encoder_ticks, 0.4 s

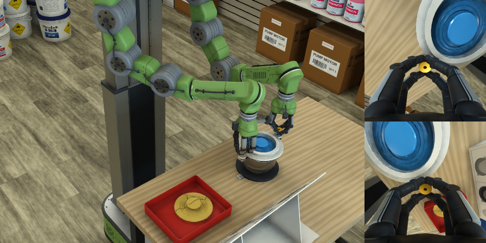R joints -29 10 52 41 135 128 -173, 520 42 983, 0 0 -100, 91 -41 0, 0, tips 19 -7 146, 18 5 146, -18 7 146, -18 -5 146. L joints 5 13 17 87 110 159 146, 523 238 984, 0 0 -100, -75 -67 0, 0, tips 19 4 147, 18 -8 147, -18 -6 146, -18 6 146. Torso joints 836. Base. Camera 1319 -942 2049, -60 52 -60, 64 77 2
1723,2157,2636,2511,3579,3500,85,0,19,-7,146,18,5,146,-18,7,146,-18,-5,146,2106,2200,2237,3037,3295,3863,3715,0,19,4,147,18,-8,147,-18,-6,146,-18,6,146,836,0,0,2048

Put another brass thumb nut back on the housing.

1723,2160,2622,2513,3589,3485,94,0,18,-1,143,18,-4,142,-18,-1,142,-18,4,142,2106,2208,2211,3047,3322,3833,3741,0,19,-1,144,18,1,144,-18,0,143,-18,-1,143,836,0,0,2048
